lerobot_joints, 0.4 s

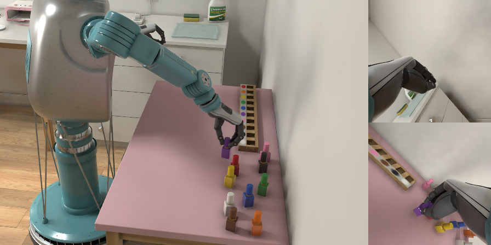R joints 28 115 -48 120 51 -29 74, 414 -531 841, 0 0 -100, 91 -41 0, 10, tips 16 32 125, 21 59 125, 4 57 125. L joints 20 88 -53 138 -47 -60 118, 476 337 854, 71 1 -71, -71 -1 -71, 0, tips 14 -43 124, 21 -53 125, 4 -49 125. Torso joints 198. Base. Camera -112 -1529 1560, 31 81 -51, 94 -34 3
{"right_j1.pos": 28.2, "right_j2.pos": 115.4, "right_j3.pos": -48.4, "right_j4.pos": 119.7, "right_j5.pos": 51.4, "right_j6.pos": -28.8, "right_j7.pos": 74.3, "right_grip.pos": 11, "right_thumb_x.pos": 15.6, "right_thumb_y.pos": 32.3, "right_thumb_z.pos": 124.5, "right_index_x.pos": 21.0, "right_index_y.pos": 58.8, "right_index_z.pos": 125.0, "right_middle_x.pos": 4.4, "right_middle_y.pos": 56.5, "right_middle_z.pos": 125.3, "left_j1.pos": 19.6, "left_j2.pos": 88.1, "left_j3.pos": -53.4, "left_j4.pos": 137.6, "left_j5.pos": -46.9, "left_j6.pos": -59.6, "left_j7.pos": 117.9, "left_grip.pos": 0, "left_thumb_x.pos": 14.1, "left_thumb_y.pos": -42.9, "left_thumb_z.pos": 123.6, "left_index_x.pos": 21.1, "left_index_y.pos": -52.7, "left_index_z.pos": 125.0, "left_middle_x.pos": 4.0, "left_middle_y.pos": -49.4, "left_middle_z.pos": 124.9, "t1.pos": 198.5, "forward.pos": 0.0, "left.pos": 0.0, "turn_left.pos": 0.0}

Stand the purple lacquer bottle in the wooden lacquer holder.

{"right_j1.pos": 23.1, "right_j2.pos": 111.9, "right_j3.pos": -33.8, "right_j4.pos": 121.0, "right_j5.pos": 57.9, "right_j6.pos": -37.9, "right_j7.pos": 69.6, "right_grip.pos": 0, "right_thumb_x.pos": 15.9, "right_thumb_y.pos": 42.9, "right_thumb_z.pos": 121.7, "right_index_x.pos": 21.0, "right_index_y.pos": 52.5, "right_index_z.pos": 123.0, "right_middle_x.pos": 4.0, "right_middle_y.pos": 52.3, "right_middle_z.pos": 123.3, "left_j1.pos": 19.6, "left_j2.pos": 88.1, "left_j3.pos": -53.4, "left_j4.pos": 137.6, "left_j5.pos": -46.9, "left_j6.pos": -59.5, "left_j7.pos": 117.9, "left_grip.pos": 0, "left_thumb_x.pos": 13.2, "left_thumb_y.pos": -45.1, "left_thumb_z.pos": 122.7, "left_index_x.pos": 20.6, "left_index_y.pos": -50.9, "left_index_z.pos": 124.3, "left_middle_x.pos": 4.2, "left_middle_y.pos": -48.8, "left_middle_z.pos": 125.2, "t1.pos": 198.4, "forward.pos": -0.1, "left.pos": -0.1, "turn_left.pos": 0.0}
